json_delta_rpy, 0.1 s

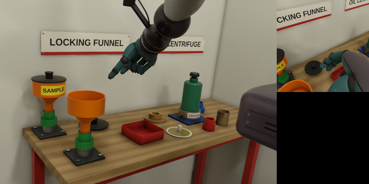R 502 180 257, 50 40 -77, 65 -76 3, 70, tips 15 6 125, 24 89 125, 6 93 125, -10 40 66, -22 39 60. Base. Camera -126 599 408, 76 -60 -26, -60 -80 9

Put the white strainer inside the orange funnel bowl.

{"arm": {"position": {"x": 2.4, "y": -25.1, "z": -8.5}, "rotation": {"roll": -1.1, "pitch": 2.2, "yaw": -3.7}, "grip": 0.49, "thumb": {"thumb_x": 0.0, "thumb_y": 5.2, "thumb_z": 0.0}, "index": {"index_x": 0.0, "index_y": -3.7, "index_z": -0.1}, "middle": {"middle_x": 0.0, "middle_y": -3.3, "middle_z": 0.0}}}
